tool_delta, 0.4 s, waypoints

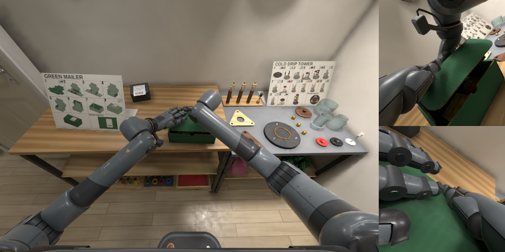R 35 554 493, -10 98 -20, -6 19 98, 28, tips 57 104 74, 33 144 95, 6 152 102, -22 146 96. L -71 512 428, 25 94 24, -49 34 -81, 27, tips 58 -103 74, 33 -140 100, 6 -153 101, -22 -144 97. Base. Head 0 49. Camera 1434, 0 75 66, 100 0 0

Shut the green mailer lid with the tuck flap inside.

R499498506503500500499t500500501i499495506m500500500r500495505 L500500501500500500498t500499500i500501500m500500500r500500499 B500500500
